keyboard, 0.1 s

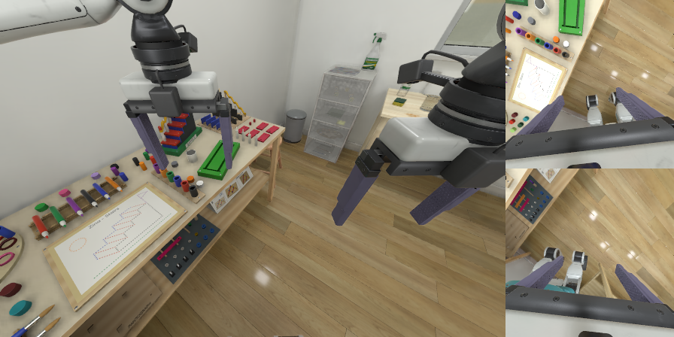R 213 250 153, 0 100 0, 100 0 1, 128. L -120 233 271, 0 100 0, 100 0 1, 128. Base. Head -1 43. Camera 1276, 0 68 73, 100 0 0

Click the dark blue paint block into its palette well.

B 22 0 0.0
